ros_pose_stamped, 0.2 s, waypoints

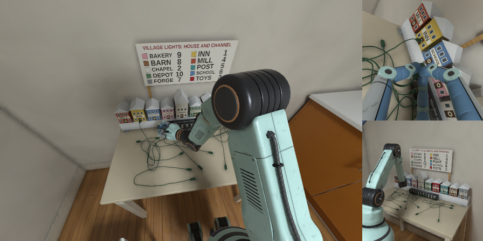R 538 250 972, 70 64 -30, 71 -64 29, 1, tips 0 -12 146, 1 1 140, -11 7 146. Base. Camera 54 198 1503, 69 -10 -71, -14 -99 0
pose: {position: {x: 0.5375, y: 0.2502, z: 0.9716}, orientation: {x: -0.698, y: -0.404, z: -0.577, w: 0.126}}
gripper: {position: 0.0013}
thumb: {thumb_x: 0.0000, thumb_y: -0.0121, thumb_z: 0.1457}
index: {index_x: 0.0008, index_y: 0.0005, index_z: 0.1400}
middle: {middle_x: -0.0109, middle_y: 0.0070, middle_z: 0.1460}
base: {forward: 0.0000, left: 0.0000, turn_left: 0.000}

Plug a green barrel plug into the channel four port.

pose: {position: {x: 0.5434, y: 0.2005, z: 0.9580}, orientation: {x: -0.752, y: -0.334, z: -0.567, w: 0.035}}
gripper: {position: 0.0050}
thumb: {thumb_x: 0.0000, thumb_y: 0.0058, thumb_z: 0.1347}
index: {index_x: -0.0098, index_y: -0.0063, index_z: 0.1313}
middle: {middle_x: 0.0091, middle_y: -0.0109, middle_z: 0.1300}
